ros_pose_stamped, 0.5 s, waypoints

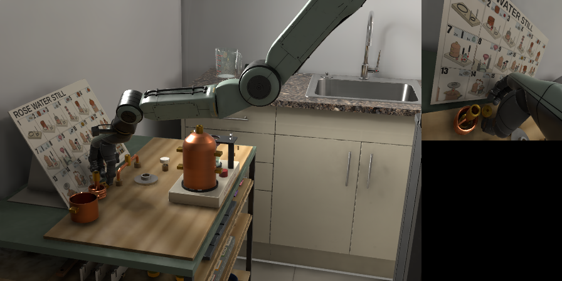R 768 -18 914, 5 6 -100, 77 -64 0, 44, tips 19 24 149, 31 88 150, 9 88 150, -13 48 79. Base. Camera 137 1228 1504, 23 -91 -33, -97 -25 1
pose: {position: {x: 0.7680, y: -0.0182, z: 0.9136}, orientation: {x: -0.906, y: -0.422, z: -0.033, w: 0.016}}
gripper: {position: 0.0441}
thumb: {thumb_x: 0.0191, thumb_y: 0.0245, thumb_z: 0.1487}
index: {index_x: 0.0311, index_y: 0.0879, index_z: 0.1497}
middle: {middle_x: 0.0086, middle_y: 0.0875, middle_z: 0.1500}
ring: {ring_x: -0.0134, ring_y: 0.0483, ring_z: 0.0794}
base: {forward: 0.0000, left: 0.0000, turn_left: 0.000}

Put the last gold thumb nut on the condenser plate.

pose: {position: {x: 0.7728, y: -0.0247, z: 0.8879}, orientation: {x: -0.906, y: -0.422, z: -0.034, w: 0.016}}
gripper: {position: 0.0438}
thumb: {thumb_x: 0.0192, thumb_y: 0.0259, thumb_z: 0.1487}
index: {index_x: 0.0310, index_y: 0.0879, index_z: 0.1497}
middle: {middle_x: 0.0086, middle_y: 0.0864, middle_z: 0.1499}
ring: {ring_x: -0.0134, ring_y: 0.0483, ring_z: 0.0795}
